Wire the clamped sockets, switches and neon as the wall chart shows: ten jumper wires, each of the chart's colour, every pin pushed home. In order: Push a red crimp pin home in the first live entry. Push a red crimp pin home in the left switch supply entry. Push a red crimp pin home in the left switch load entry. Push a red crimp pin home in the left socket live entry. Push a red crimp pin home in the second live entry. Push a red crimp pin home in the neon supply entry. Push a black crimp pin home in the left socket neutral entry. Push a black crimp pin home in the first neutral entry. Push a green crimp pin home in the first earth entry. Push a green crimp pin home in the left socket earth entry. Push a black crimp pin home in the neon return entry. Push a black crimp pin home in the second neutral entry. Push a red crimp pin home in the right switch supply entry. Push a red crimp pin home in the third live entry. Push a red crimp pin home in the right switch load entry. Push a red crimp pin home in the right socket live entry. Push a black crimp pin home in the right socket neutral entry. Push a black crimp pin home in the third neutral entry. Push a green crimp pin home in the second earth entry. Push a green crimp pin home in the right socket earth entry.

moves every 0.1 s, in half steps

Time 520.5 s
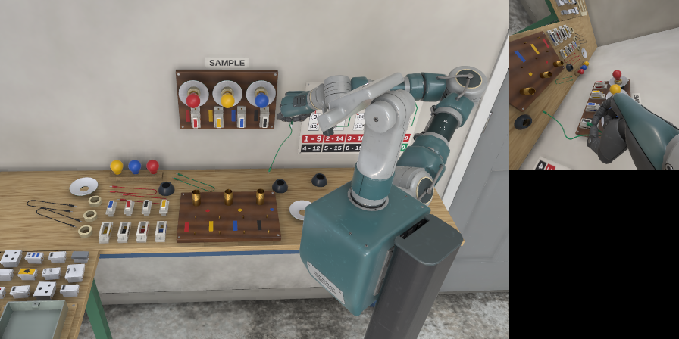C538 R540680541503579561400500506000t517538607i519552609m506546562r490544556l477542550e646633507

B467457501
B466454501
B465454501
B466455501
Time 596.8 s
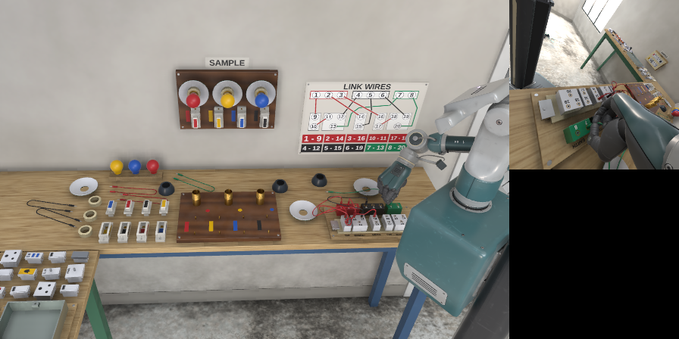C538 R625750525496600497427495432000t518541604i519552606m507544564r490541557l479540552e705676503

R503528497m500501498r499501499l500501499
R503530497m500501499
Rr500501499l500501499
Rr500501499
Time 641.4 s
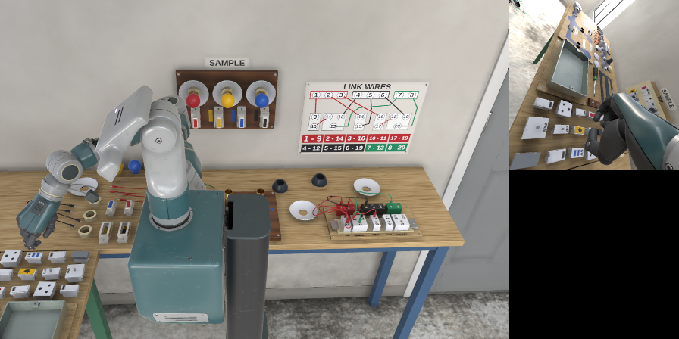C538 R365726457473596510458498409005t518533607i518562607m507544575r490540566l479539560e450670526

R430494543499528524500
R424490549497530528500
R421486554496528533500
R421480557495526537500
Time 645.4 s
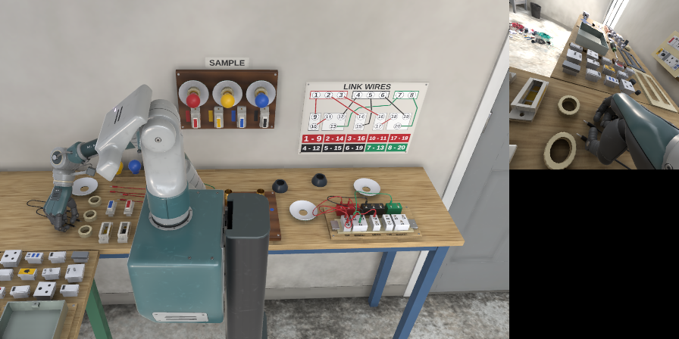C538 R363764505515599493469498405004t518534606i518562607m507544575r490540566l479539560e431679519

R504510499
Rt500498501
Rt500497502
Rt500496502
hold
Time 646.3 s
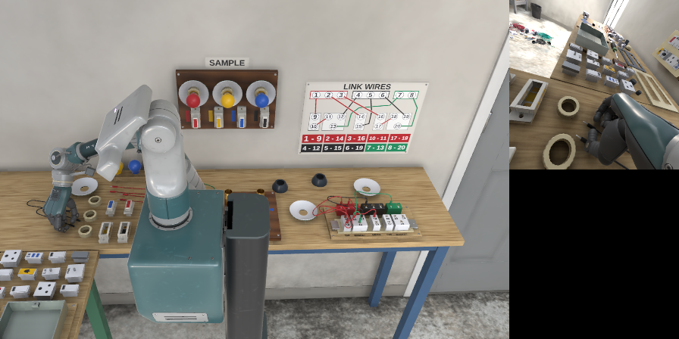C538 R363764505516598493469498405007t517531607i518562607m507544575r490540566l479539560e431679519

R498502482
R497502480t500500501
R498500482
R498500484497500503500t501502499
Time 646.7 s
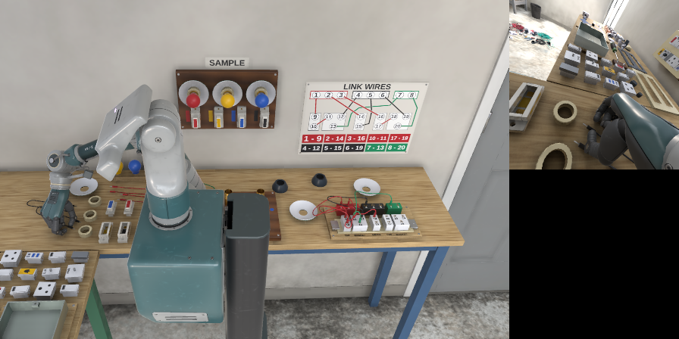C538 R362764502516598493469498405008t517530608i518562607m507544575r490540566l479539560e430679518

R500500494489500506500
R503502500483500506500t501502499
R504506504t500502499
R504510501
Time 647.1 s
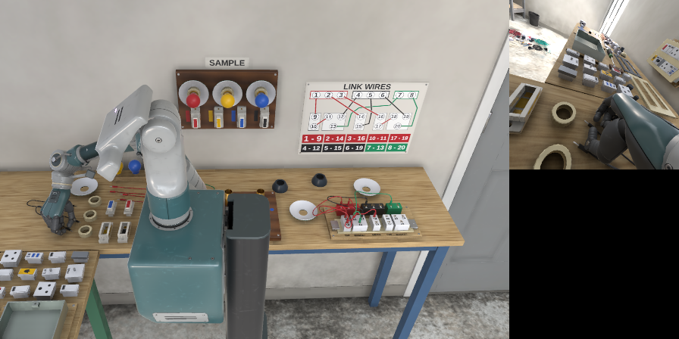C538 R362764501513598485469490406004t518534606i518562607m507544575r490540566l479539560e430681518

R504510501
Rt499498501
Rt499497502
Rt499496502
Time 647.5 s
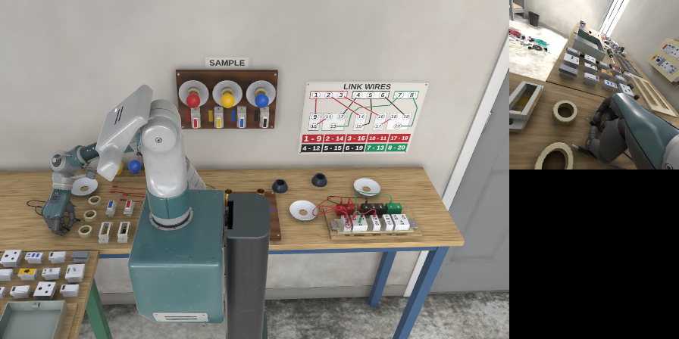C538 R362765501513598485469490406002t518536605i518562607m507544575r490540566l479539560e430682518

Rt499495503
hold
Rt499495503
Rt499498502i500498500
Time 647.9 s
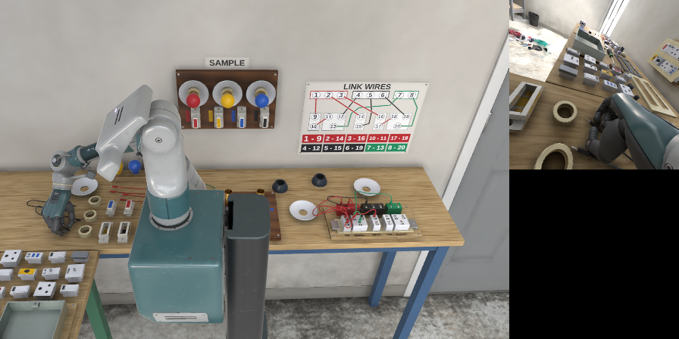C538 R362765501513598485469489406003t518535605i518562608m507544575r490540566l479539560e430682518

R503502500t499501502i500495500
R503500500t499502502
Ri501495500
Rt500501501i501495500
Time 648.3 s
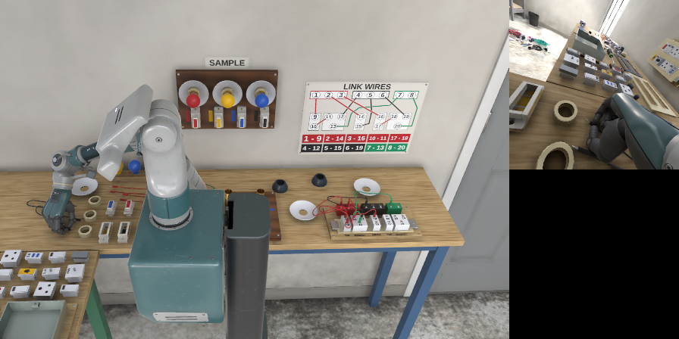C538 R362765502513598485469490406000t518537606i519556608m507544575r490540566l479539560e430681518

Rt500501501i501495500
Rt500498501i499500500
Rt501508495i501492494m500500498r500500499l500500498
R503500497t503518488i504483487m500500497r500500497
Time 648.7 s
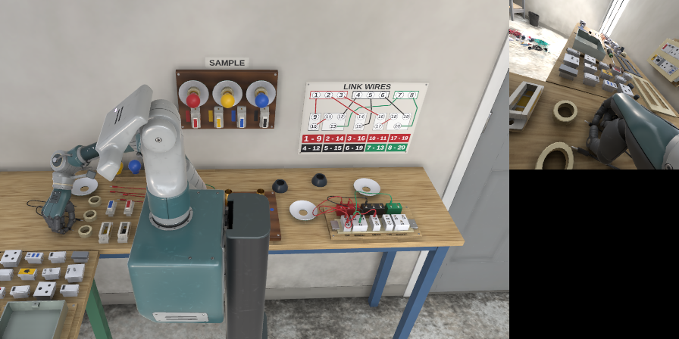C538 R362765501513598485469490406000t518537605i519554607m507544574r490540566l479539559e430681518

R503496497t504525482i506478481m500500497l501500497
R503490497t503522484i505480484m500500497r500500497
R501480499t503522485i505480486m500500497r500500497l501500498
R501470499t502518489i504483489m500500497r500500497l500500498
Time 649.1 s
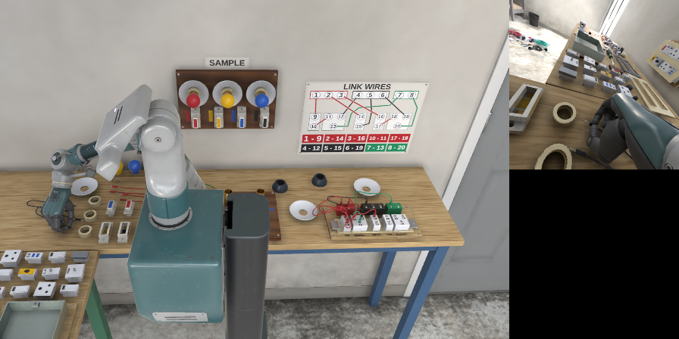C538 R362763501513598485469490406000t518538606i519553607m507544570r490540562l479539556e431680518

R503468497t502514492i503486492m500500497r500500497l500500498
R503472497t501512493i502488493m500500497r500500497l500500498
R501482499i503488492m500500497l500501498
Rm500500497r500501497l500501498
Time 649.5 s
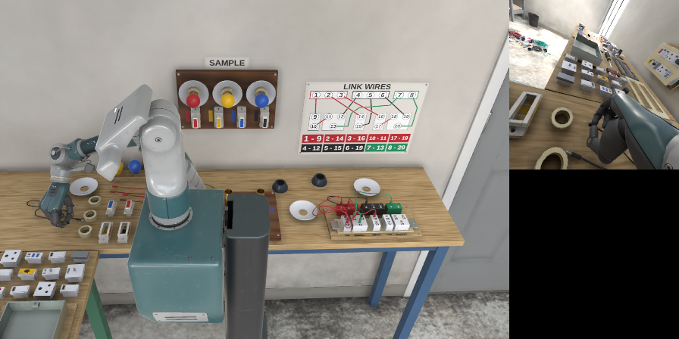C538 R362758501513598485469490406000t517538606i519553608m507544566r490540559l479540553e432678520

hold
Rm500500497l500501498
hold
Rm500501499r500502499l500501499
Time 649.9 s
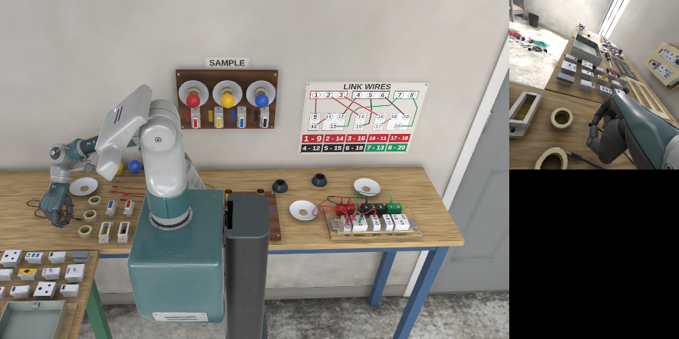C538 R362758501513598485469489406000t517538606i519552608m507544563r490541556l478541551e432678520

hold
hold
R503498497
hold
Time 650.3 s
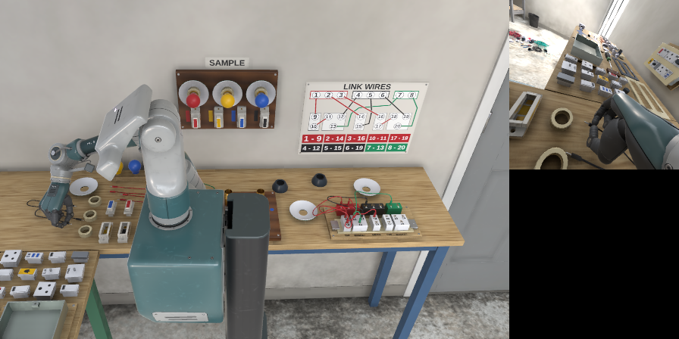C538 R362758501513598485469489406000t517538606i519553608m507545563r490542556l478542551e432678520

R503496497
hold
hold
hold
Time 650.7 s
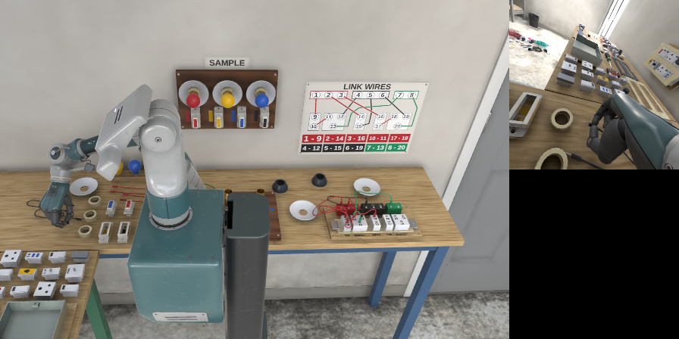C538 R362758501513598485469489406000t517538606i519553608m507545563r490542556l478542551e433678520

hold
hold
R501476499501500501500
R499450501503498503500
R494422503504496507500
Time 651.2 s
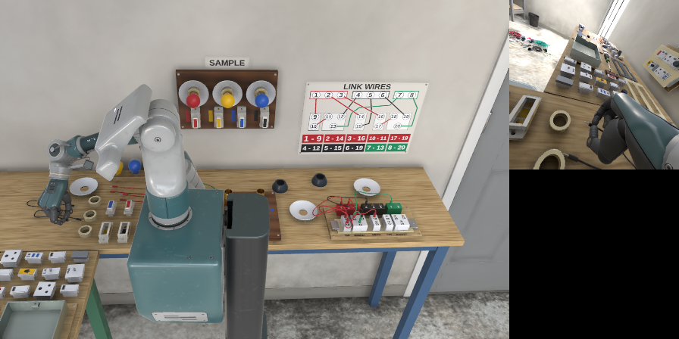C538 R362755501513598485469490405000t517538606i519553608m507545563r490542556l478542551e434676521

R494406503506494508500
R493390504506492508500
R492380506506490508500
R490376504507488510500
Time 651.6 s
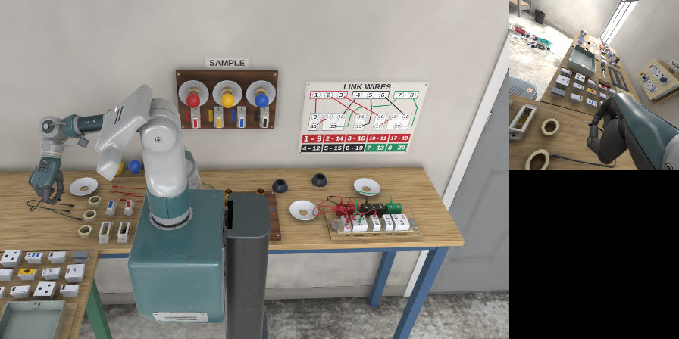C538 R359731503506599490475492403000t517538606i519553608m507545563r490542556l478542551e438669523

R492374500507486510500r499501500
R493374496507484513500t502514492i503487491
R494374492506480514500t502513493i503488492
R494376483506474514500
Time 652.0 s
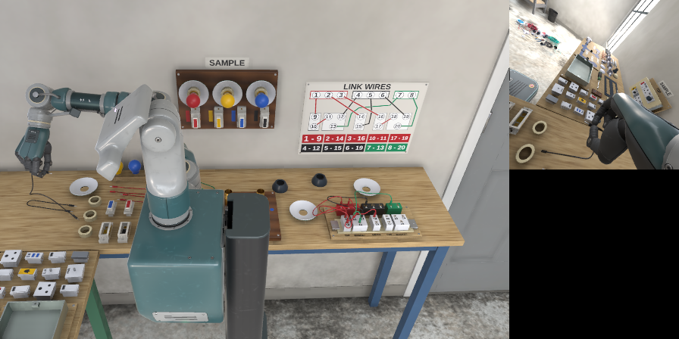C538 R357705503498600495488495401000t517538606i519553608m507545563r490543556l478542551e438664523

R494380472506470514500t502514491i503487490
R494390449504464516500t503517489i504485488
R494402427503460517500e465468482
R495426402500456517500t502514492i503487491m500500499r500500499
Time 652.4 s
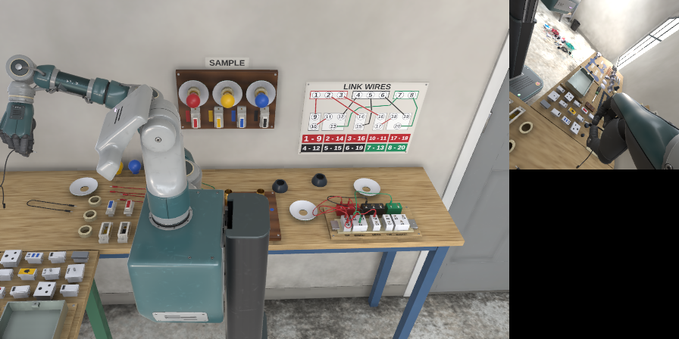C538 R355681494487599497513498401000t518538606i519553608m507545563r490543556l478542551e431658520

R496450387500456514500t502513492i503488492
R496474376497460511500t502514491i503487491
R496484376496462510500t502514492
R499492390496468507500t502516491i503486490
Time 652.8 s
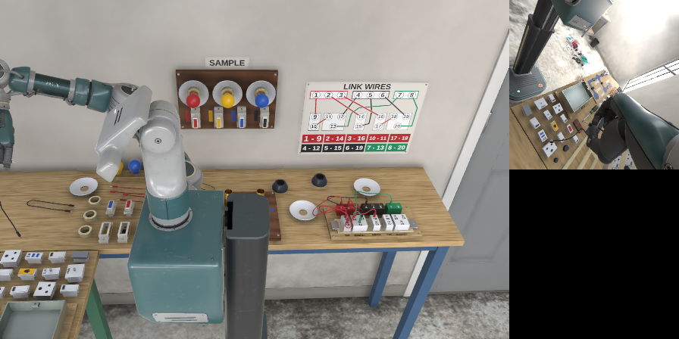C538 R353674469480597490543500410000t518538606i519552608m507545562r490543555l478542551e422655515

R499496407497474506500t502515491
R500498432499482504500t502515490
R501498453497488503500t502513492i503488492
R501500476
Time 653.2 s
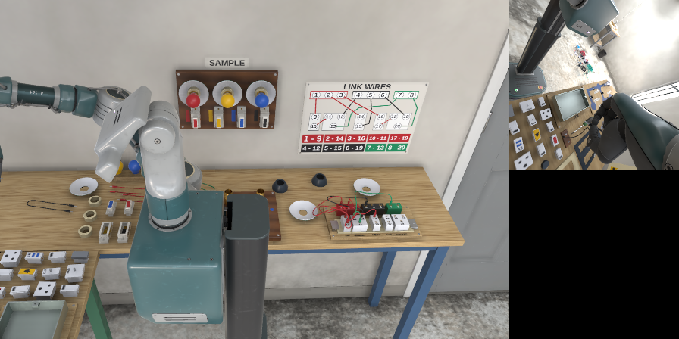C538 R353673455479597486555500416000t518538606i519553608m507545562r490543555l478542551e415654510

R503500491i503488492
hold
hold
hold
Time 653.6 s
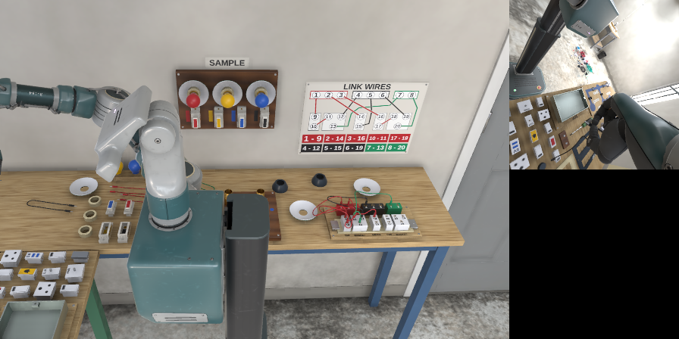C538 R353673453479596485556499417000t518538606i519553608m507545562r490543555l478542551e415655510

hold
hold
hold
hold
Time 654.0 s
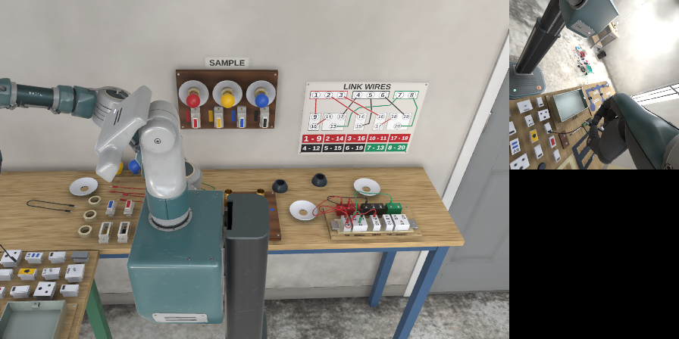C538 R353673453479596485556499417000t518538606i519553608m507545562r490543555l478542551e415655510

B499500499
B494499495
B483499485
B470498474
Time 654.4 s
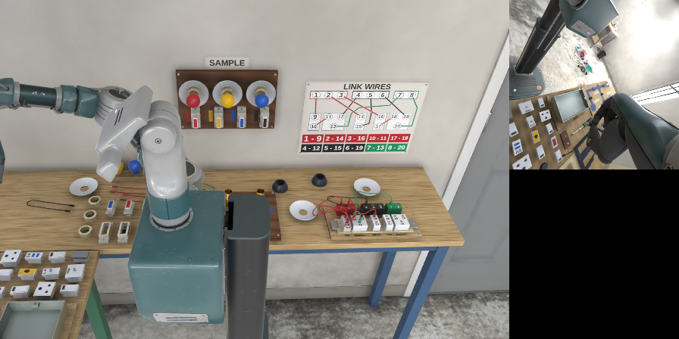C538 R354674454479597485555499417000t518538606i519553608m507545562r490543555l478542551e419655512

B458498463
B449498455
B441498448
B436498444
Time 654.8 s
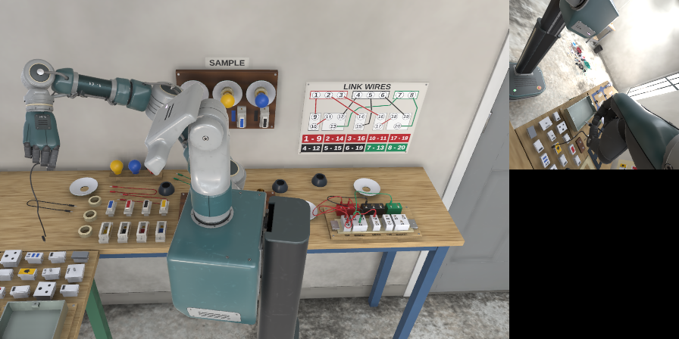C538 R385673471476596488543499410000t518538606i519553608m507545562r490543555l478542551e455655519

B434498442
B434498442
B437498443
B441498447
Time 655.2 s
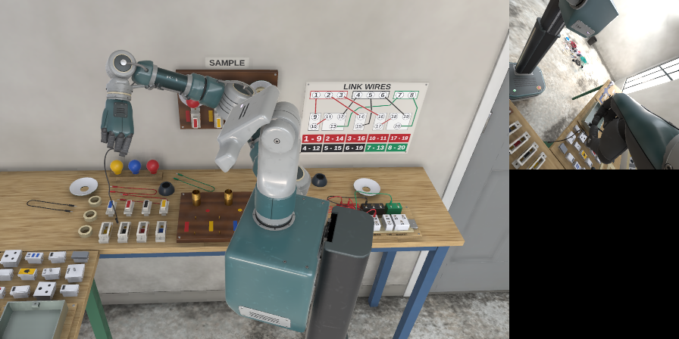C538 R421673485475596492529499404000t518538606i519553608m507545562r490543555l478542551e502655522

B448498453
B456498462
B467499471
B479499481
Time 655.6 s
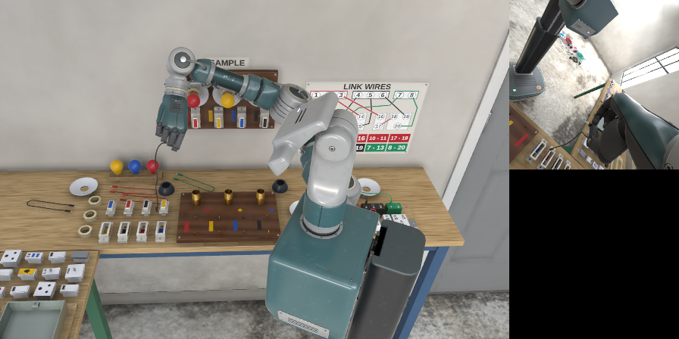C538 R456673492474596495516499401000t518538606i519553608m507545562r490543555l478542551e535655518

B491499491
B496496494
B493489488
B484480477
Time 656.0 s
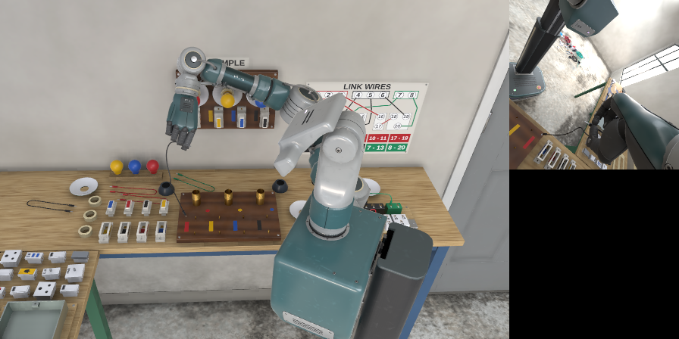C538 R461674495475597496513499401000t518538606i519553608m507545562r490543555l478542551e543655519

B475472466
B468465457
B464460450
B461457446
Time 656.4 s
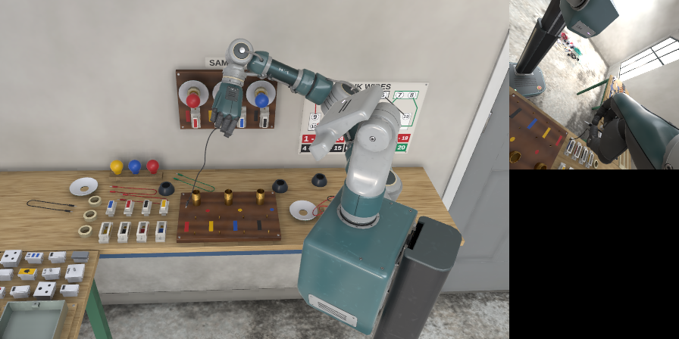C538 R488673509474596499503499400000t518538606i519553608m507545562r490543555l478542551e577655526

B459455444
B458454443
B458455444
B461458446
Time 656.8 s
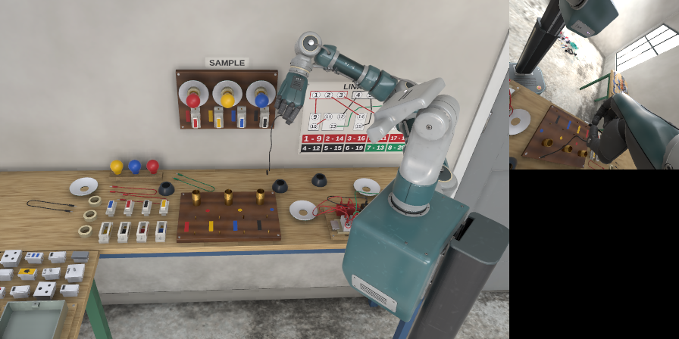C538 R538674529474596503484499401000t518538606i519553608m507545562r490543555l478542551e623655529

B465461451
B470466458
B475472466
B482480475
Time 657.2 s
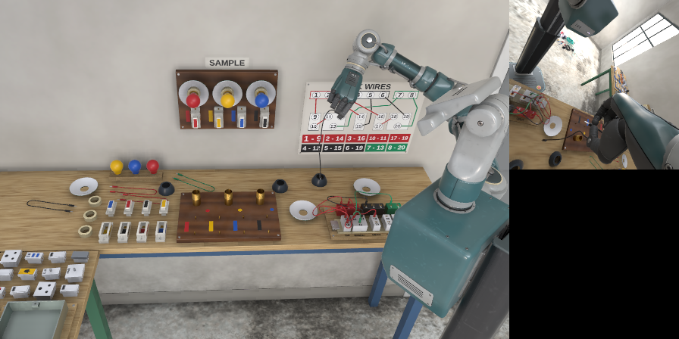C538 R575673537474596507472499404000t518538606i519553608m507545562r490543555l478542551e658655526

B490488485
hold
hold
hold
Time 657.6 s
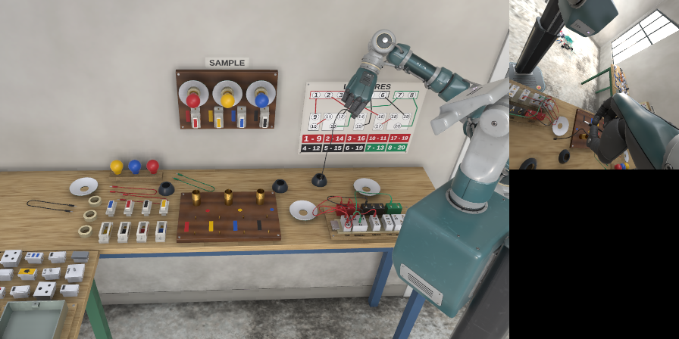C538 R582674538475596507469499405000t518538606i519553608m507545562r490543555l478542551e665655525

hold
hold
hold
hold
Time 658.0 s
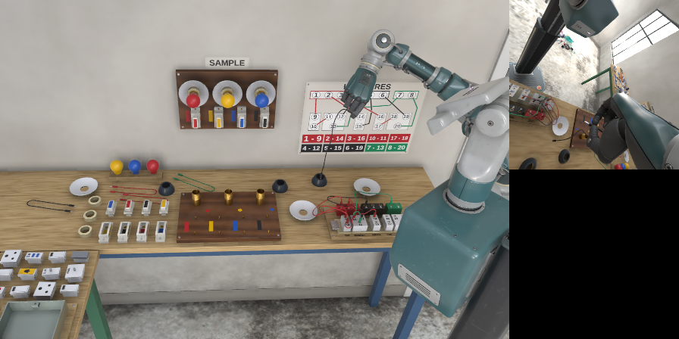C538 R582673538475596507469499405000t518538606i519553608m507545562r490543555l478542551e665655524

hold
hold
hold
R501498496
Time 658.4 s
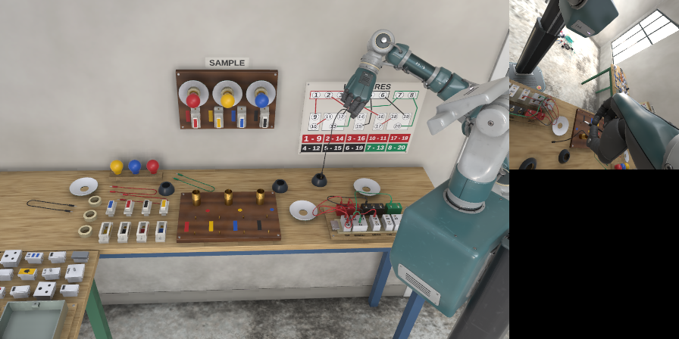C538 R582674538475596507469499405000t518538606i519553608m507545562r490543555l478542551e665655525

hold
hold
hold
hold
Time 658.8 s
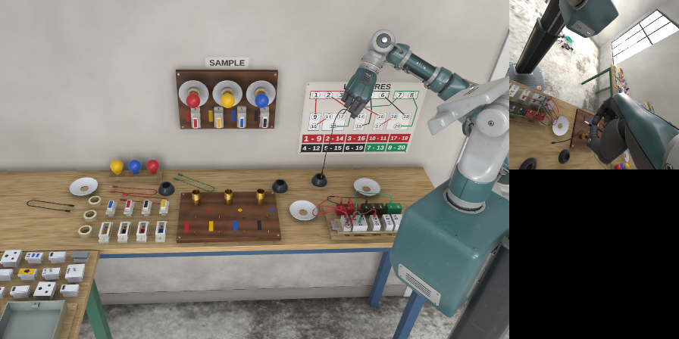C538 R582673538475596507469499405000t518538606i519553608m507545562r490543555l478542551e665655524

hold
hold
hold
hold
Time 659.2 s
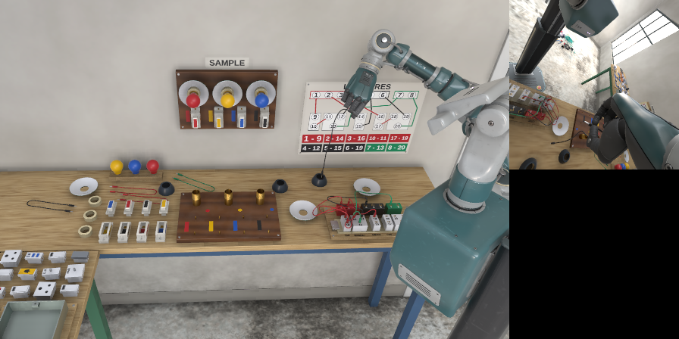C538 R582673538475596507469499405000t518538606i519553608m507545562r490543555l478542551e665655524

hold
hold
hold
hold
hold
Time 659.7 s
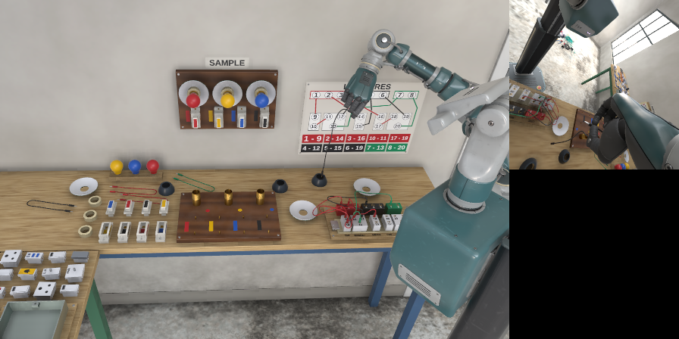C538 R582673538475596507469499405000t518538606i519553608m507545562r490543555l478542551e665655524

R516510510503502508500
R533522527507506518500
R546546539510508527500t502514491i503487491m500500501
R544568541513510532500t502513492i503488492
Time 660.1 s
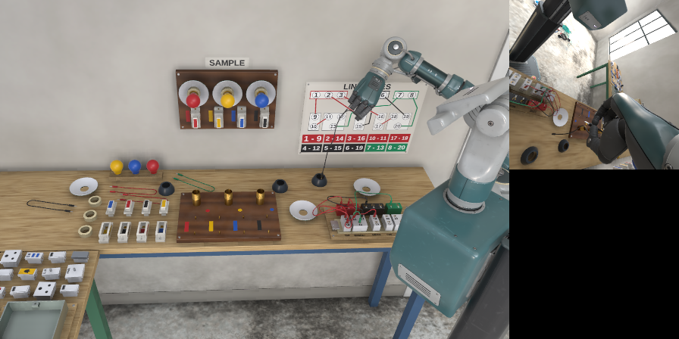C538 R588680545462591514465499406000t518538606i519553608m507545562r490543555l478542551e675659522

R537594537516512538500
R533608524517512539500
R531612491519510535500t502514491i503487491
R531606457517508531500t502517489i503485489
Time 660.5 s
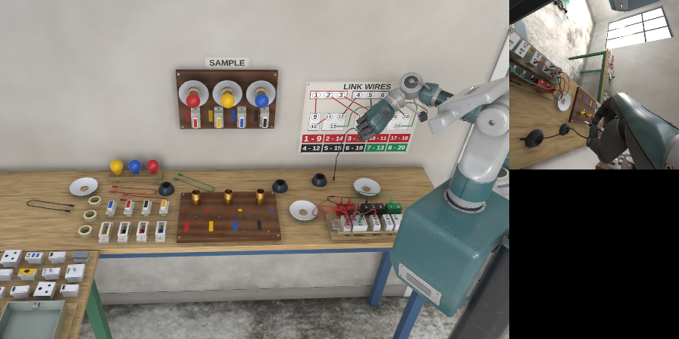C538 R595703548441576528458500409000t518538606i519553608m507545563r490543555l478542551e694667511

R528592423513506524500t503519487i504482487
R528580404509504517500t503522484i505480484
R525574398506502514500t503521485
R525578401504500513500t503519487i504483487m500500499
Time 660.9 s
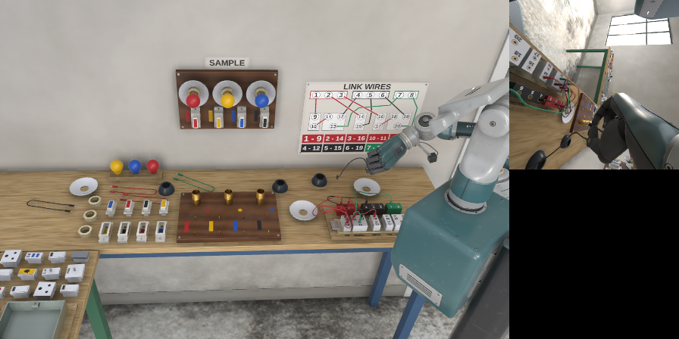C538 R600720528432566534455500411000t518538606i519552608m507545563r490543555l478542551e708664498

R523584405506500511500t502515490i503487490r500501499l500501499
R522586412506502511500t502513492i503488492
R519578423506502511500
R517568435506500508500r500500501l501499501
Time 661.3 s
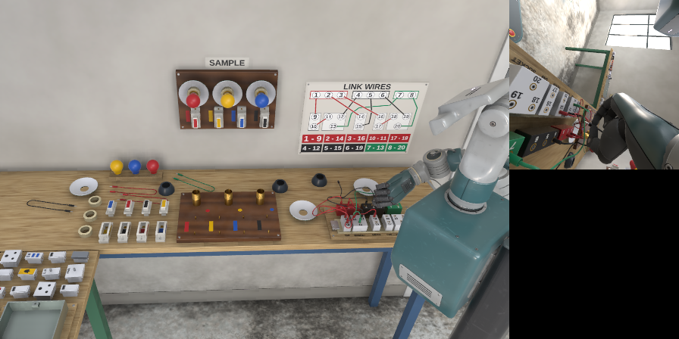C538 R605737511428558537454500411000t518538606i519552608m507545562r490544555l478543550e713661492

R511550452506500506500
R505534469
R501516484501498501500
hold
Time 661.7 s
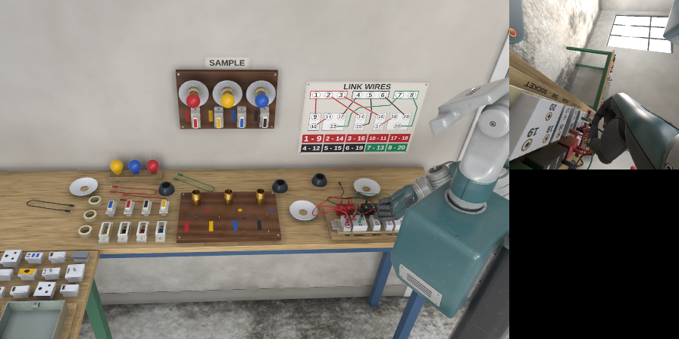C538 R606743506427556538454500411000t518538606i519553608m507545562r490543556l478542551e713663492

R500500497
R500498497500500500500
hold
hold
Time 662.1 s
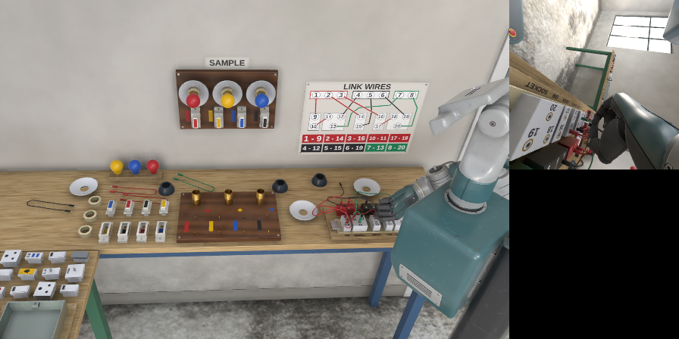C538 R606743506427556538454500411000t518538606i519553608m507545562r490543556l478542551e713662492

hold
hold
R499500499
R497500500
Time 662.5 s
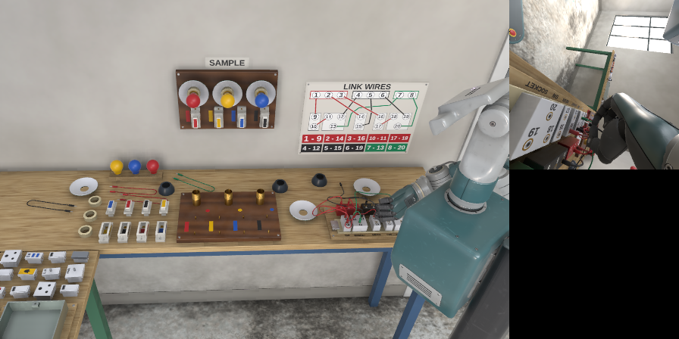C538 R606743506427556538454500411000t518538606i519553608m507545562r490543556l478542551e713663492

hold
hold
hold
hold
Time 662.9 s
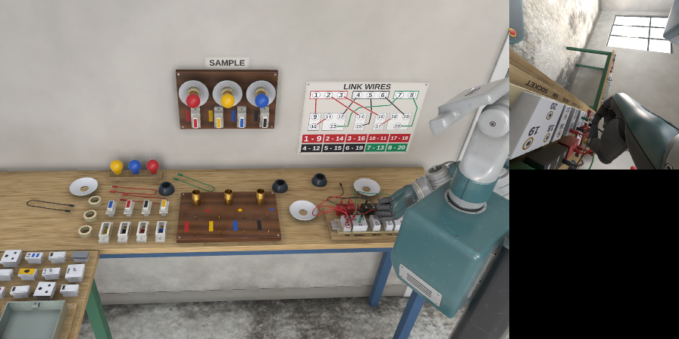C538 R606743506427556538454500411000t518538606i519553608m507545562r490543556l478542551e712663493

hold
hold
hold
hold
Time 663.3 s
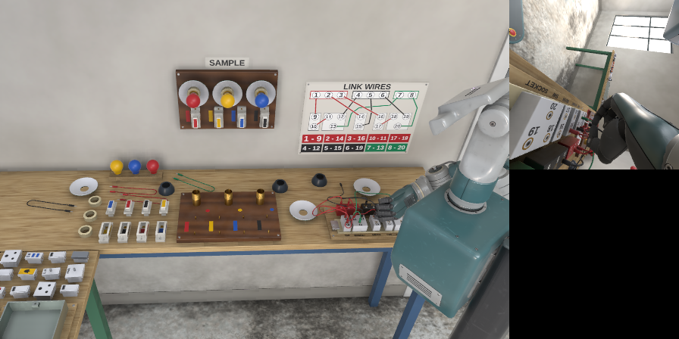C538 R606743506427556538454500411000t518538606i519553608m507545562r490543556l478542551e712663493

hold
hold
hold
hold
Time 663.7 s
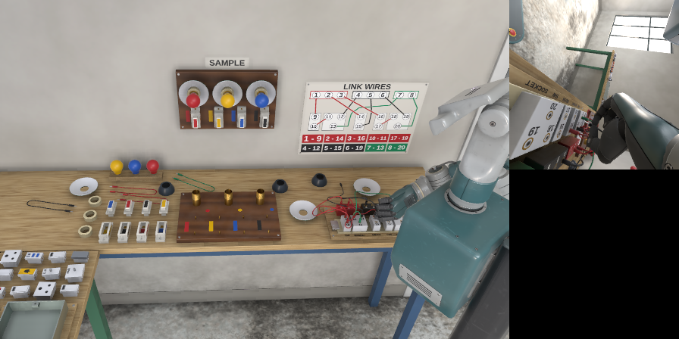C538 R606743506427556538454500411000t518538606i519553608m507545562r490543556l478542551e712663493

hold
hold
hold
R500500494504500507500
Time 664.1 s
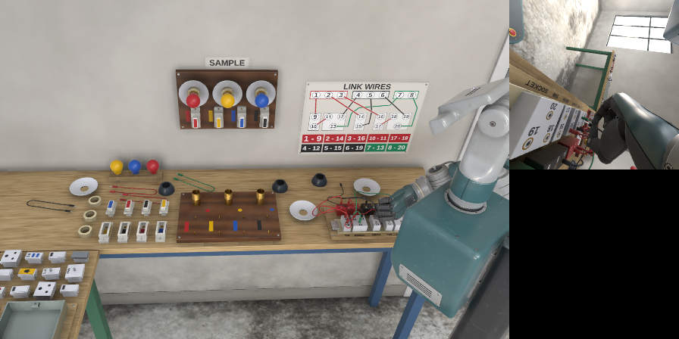C538 R606743506427556538454500411000t518538606i519553608m507545562r490543556l478542551e712663493

R501502493509500517500
R504504493513500524500
R506506494516500527500
R506510494517498528500
